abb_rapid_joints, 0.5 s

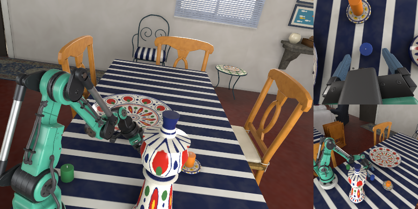R joints 24 23 142 -28 69 56, 303 -219 84, 16 -55 -82, -96 -28 0, 76. Camera -375 -211 598, 90 -3 -44, 4 -99 13
MoveAbsJ [23.6,23.0,142.3,-28.2,68.6,55.8], vmax, fine, tool0;
g_MoveTo 75.8;

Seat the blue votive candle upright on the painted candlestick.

MoveAbsJ [25.5,32.2,149.1,-27.5,67.8,54.0], vmax, fine, tool0;
